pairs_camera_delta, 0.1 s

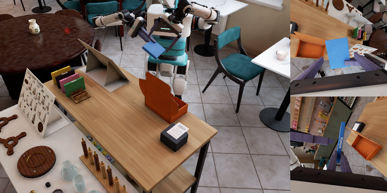R 47 -332 1521, 70 70 -12, -50 60 63, 14. L 79 -318 1452, -49 60 63, -76 -65 2, 128. Base. Camera 1943, 1 -77 -64

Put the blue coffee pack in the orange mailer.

R: position x=+0 y=+0 z=+0 rotation rx=-0.1 ry=+0.0 rz=+0.0 grip=-14 | L: position x=-5 y=+6 z=+7 rotation rx=+0.5 ry=-0.4 rz=-0.3 | base forward=+0 left=+0 turn_left=+0.0
